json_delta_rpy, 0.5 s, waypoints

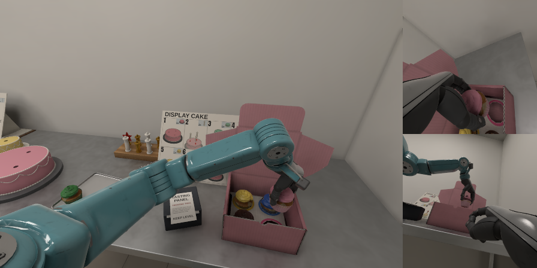R 384 -10 867, 42 75 -51, 69 10 71, 0, tips 33 78 95, 29 110 121, 5 40 64. L 563 120 1019, -6 5 -100, -96 28 8, 55, tips 15 -10 125, 21 -80 126, 4 -79 125. Base. Head 39 28. Camera 134 58 1407, 69 56 -46, 63 -77 0

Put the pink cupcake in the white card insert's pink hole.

{"right": {"position": {"x": -0.1, "y": 0.1, "z": 0.0}, "rotation": {"roll": 0.1, "pitch": 0.1, "yaw": 0.0}, "thumb": {"thumb_x": -0.1, "thumb_y": 0.1, "thumb_z": 0.5}, "index": {"index_x": 0.7, "index_y": 1.5, "index_z": -0.3}, "middle": {"middle_x": 0.0, "middle_y": 0.0, "middle_z": -0.1}}, "left": {"position": {"x": 0.7, "y": 0.0, "z": -66.3}, "grip": 0.42, "thumb": {"thumb_x": -0.1, "thumb_y": -2.7, "thumb_z": -0.1}, "index": {"index_x": 0.0, "index_y": 1.5, "index_z": 0.0}, "middle": {"middle_x": 0.1, "middle_y": 1.5, "middle_z": -0.3}}, "base": {"forward": -0.1, "left": -0.7, "turn_left": 0.0}, "head": {"pan": -0.4, "tilt": 0.0}}
